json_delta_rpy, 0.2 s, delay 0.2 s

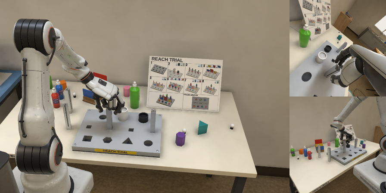R 565 -4 912, 1 -1 -100, 23 -97 1, 53, tips 21 29 177, 34 104 178, 9 103 178, -14 57 93, -31 56 84. Base. Camera -450 -491 1736, 80 24 -56, 30 -95 2

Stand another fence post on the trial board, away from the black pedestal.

{"arm": {"position": {"x": -0.1, "y": 0.0, "z": 12.9}}}
